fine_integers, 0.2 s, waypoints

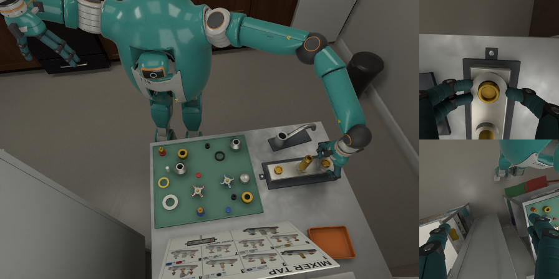R 289 -247 389, 0 0 -100, 0 100 0, 126, tips 0 -75 146, 12 74 147, -12 74 147. L 370 684 43, -7 2 -100, 96 25 -7, 47, tips 0 33 131, 12 -31 130, -12 -31 130. Base. Camera 795 306 877, -50 -7 -86, -13 99 -1
28881,-24695,38882,-2,-31408,-24,12610,0,-7490,14558,1151,7365,14673,-1152,7365,14673,36959,68449,4306,-18775,-24343,500,4747,0,3332,13075,1152,-3126,13049,-1152,-3123,13021,0,0,0

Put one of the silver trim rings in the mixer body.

28882,-24694,38878,-2,-31406,-21,12610,0,-7487,14560,1152,7360,14675,-1151,7360,14675,36969,68436,4276,-18780,-24342,497,5075,0,3550,13403,1151,-3340,13267,-1151,-3335,13242,-21,1,5
